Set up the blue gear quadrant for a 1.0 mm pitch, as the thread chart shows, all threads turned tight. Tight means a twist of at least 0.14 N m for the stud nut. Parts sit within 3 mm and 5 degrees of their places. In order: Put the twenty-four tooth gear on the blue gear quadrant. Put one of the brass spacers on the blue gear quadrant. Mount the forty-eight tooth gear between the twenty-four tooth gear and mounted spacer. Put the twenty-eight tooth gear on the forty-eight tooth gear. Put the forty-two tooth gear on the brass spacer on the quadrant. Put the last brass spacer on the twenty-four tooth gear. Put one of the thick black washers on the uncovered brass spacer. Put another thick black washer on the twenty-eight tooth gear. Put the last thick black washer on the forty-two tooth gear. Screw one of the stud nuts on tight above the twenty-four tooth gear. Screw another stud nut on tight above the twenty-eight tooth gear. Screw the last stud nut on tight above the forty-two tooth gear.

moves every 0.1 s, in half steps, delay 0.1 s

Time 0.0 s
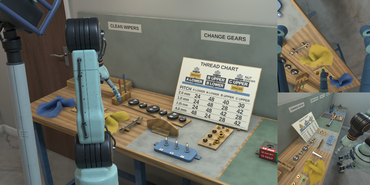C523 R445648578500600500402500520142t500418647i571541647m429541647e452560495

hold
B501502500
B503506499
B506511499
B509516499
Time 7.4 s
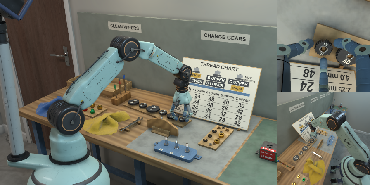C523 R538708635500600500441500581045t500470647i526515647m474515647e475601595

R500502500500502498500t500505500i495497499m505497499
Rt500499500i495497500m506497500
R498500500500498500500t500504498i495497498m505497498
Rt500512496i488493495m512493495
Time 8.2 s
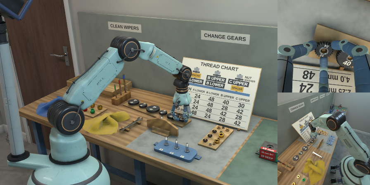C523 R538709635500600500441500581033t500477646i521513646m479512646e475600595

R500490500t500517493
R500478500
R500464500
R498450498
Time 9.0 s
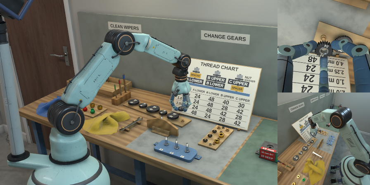C523 R536689631501600500441500581033t500476646i521512646m479512646e469590590

R479454453500502502500
R471464439500504502500
R465478428500506500500
R461486417498508500500
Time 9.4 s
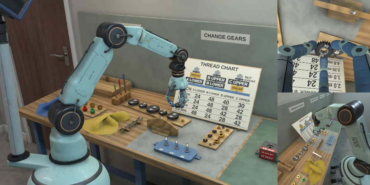C523 R530681618500600501443499582033t500476646i521512646m479512646e461580582

R459494408498510502500
R456500402500510502500
R455504399500512500500
R454506401498514500500
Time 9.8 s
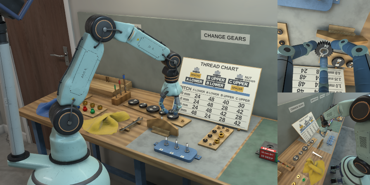C523 R521681597501600501450499587033t500476646i521512646m479512646e452571572

R460512415498512502500
R467518428498512502500i482486490m519487490
R479520451
R487516473500504500500
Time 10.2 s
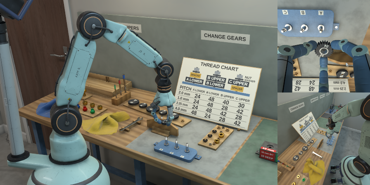C523 R513684582500600500458500591033t500476646i522512646m479512646e447567567

R494508489
R498502498498502500500
R500500500
hold
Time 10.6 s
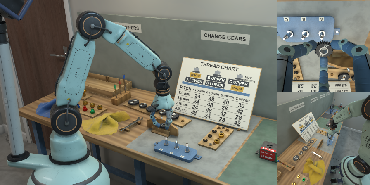C523 R512686580501600500459500591033t500476646i522512646m479512646e447567567

Ri481487490m518486490
R502508498
R504520499500498500500
R507536497
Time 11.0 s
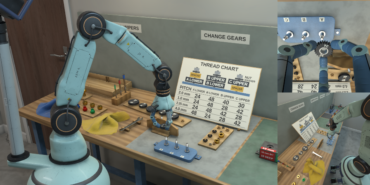C523 R513688580501600500459500591033t500476647i521512646m479511646e448568567

R507546497500498500500
R505546497500498500500
R502538498500498500500
R500530500500498500500
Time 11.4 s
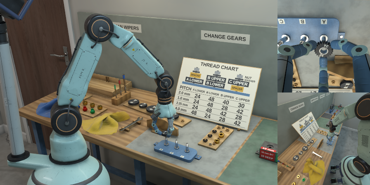C523 R514697579500600500457500590033t500476647i521512646m479511646e455571569

R500524500
R500522500
R500524500
R500524500
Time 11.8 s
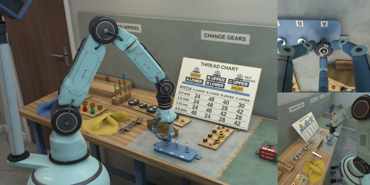C523 R514703579500600500457500590033t500476647i521512646m479511646e458574570

R500522500
R500520500
R500516500
R500508500
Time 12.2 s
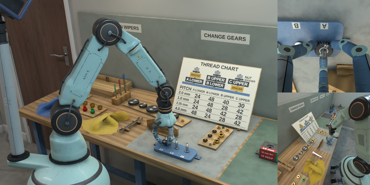C523 R514707579500600500457500590033t500476647i521512646m479511646e461576571

hold
hold
R500500500t500514494i486490493m514489493
Rt500505498i495496498m505496498
Rt500499500i501500500m499501500
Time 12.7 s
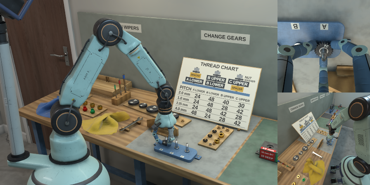C523 R514707579500600500457500590033t500476647i521512646m479511646e462576571

Rt500497500i503502500m497502500
R500490500t500496500i503502500m497502500
R500478500
R500458500
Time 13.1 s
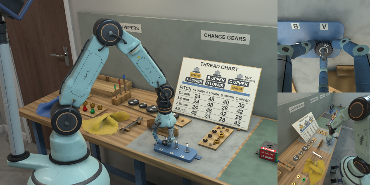C523 R514706580500600500457500590040t500472647i524514647m476513647e460575570

R502442500t500505500i496498500m504498500
R510442500500504500500t500509497i489494496m511494496
R527454499500508500500t500505500i496498500m504498500
R557470501500514502500t500509497i489494496m511494496
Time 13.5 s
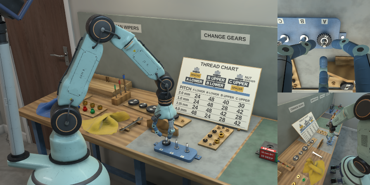C523 R516694580501600500459500591028t500477645i519511645m481510645e454571568

R583482504500520502500t500516493i481489489m520489489
R597492505500524500500t500498501i502502501m497502501
R603498504500528498500
R605506504500528498500
